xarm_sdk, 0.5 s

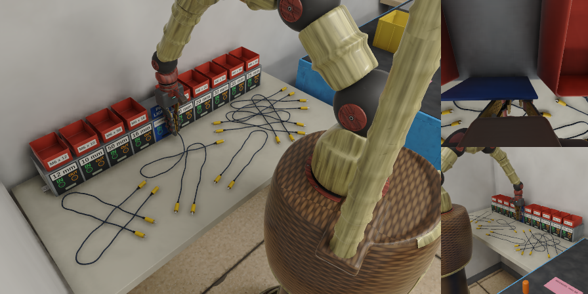R 682 -129 53, -1 0 -100, -21 -98 0, 11. Base. Camera -44 602 883, 43 -60 -68, -82 -57 -2
arm.set_servo_cartesian([682.2, -129.1, 53.0, 180.0, 0.7, -12.1])
arm.set_gripper_position(70)
base.move(0.0, 0.0, 0.0)

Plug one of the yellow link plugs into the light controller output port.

arm.set_servo_cartesian([698.5, -132.2, 59.0, 179.9, -1.3, -12.0])
arm.set_gripper_position(0)
